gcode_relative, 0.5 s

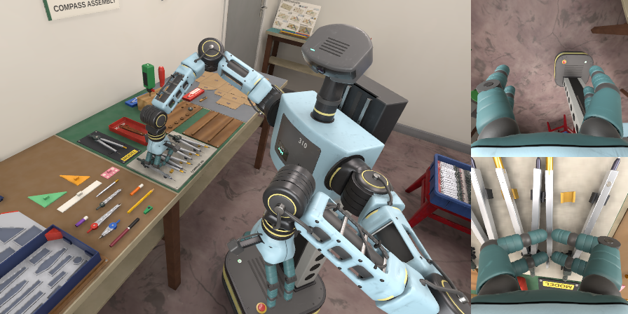R 458 -324 4, -8 -7 -99, 73 67 -11, 4, tips 19 -10 109, 19 10 109, -19 10 109, -19 -10 109. L 369 290 208, 1 0 -100, 0 -100 0, 112, tips 19 66 131, 19 -66 131, -19 -66 131, -19 66 131. Base. Camera 597 520 731, -37 -69 -62, -91 39 11

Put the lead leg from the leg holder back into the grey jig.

T1 G91 G1 X0.1 Y-0.3 Z-4.4
